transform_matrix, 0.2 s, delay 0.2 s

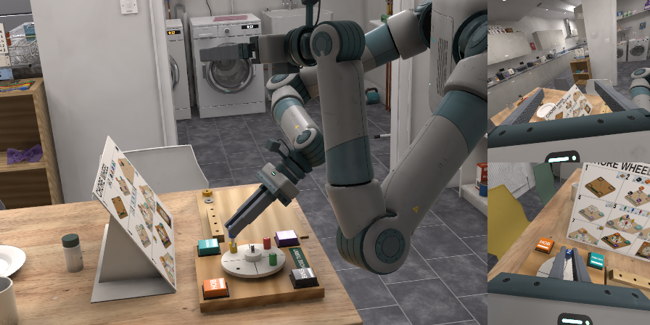R 608 128 130, 74 27 -62, 35 -94 0, 16. L 573 207 539, 70 -70 -14, -71 -70 -11, 128. Base. Camera 484 1402 738, 7 -94 -33, -100 -5 -6
right matrix: 0.583 0.346 0.735 0.608 0.212 -0.938 0.273 0.128 0.785 -0.004 -0.620 0.130; gripper: 0.016
left matrix: 0.027 -0.710 0.704 0.573 -0.176 -0.696 -0.696 0.207 0.984 -0.105 -0.144 0.539; gripper: 0.128
base: 0.000 0.000 0.000

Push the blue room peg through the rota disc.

right matrix: 0.582 0.347 0.736 0.596 0.210 -0.938 0.277 0.168 0.786 -0.007 -0.618 0.101; gripper: 0.000
left matrix: 0.027 -0.711 0.703 0.573 -0.178 -0.695 -0.696 0.207 0.984 -0.106 -0.145 0.539
